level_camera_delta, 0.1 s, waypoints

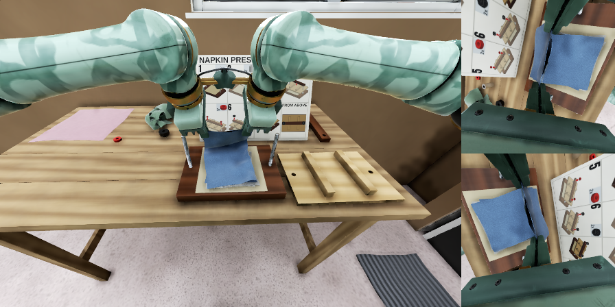R 41 222 346, -16 91 39, -5 -40 91, 2. L -69 222 337, 11 91 40, 6 39 -92, 2. Base. Head -3 41. Camera 361, 0 66 75, 100 0 0

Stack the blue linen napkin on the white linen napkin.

R500510480500500500498 L500510480500500500498 B500500500 E501500
